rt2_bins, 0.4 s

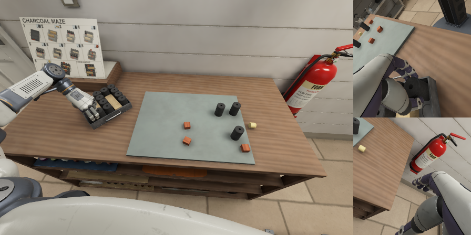R 360 -516 262, 0 0 -100, 100 0 0, 96, tips 15 -12 123, 21 106 124, 4 106 125, -13 107 122, -28 104 102. L 452 513 66, 1 0 -100, 27 96 0, 35, tips 15 -20 124, 25 -69 125, 6 -69 126, -10 -42 56, -22 -41 51. Base. Head 12 52. Camera 123 15 599, 60 13 -79, 21 -98 0

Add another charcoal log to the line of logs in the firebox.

0 128 128 128 128 128 128 0 128 128 128 128 128 128 128 128 128 128 128 128 128 128 128 129 123 150 128 128 128 73 128 144 128 127 112 128 128 112 128 128 128 131 128 128 130 128 128 128 128 128
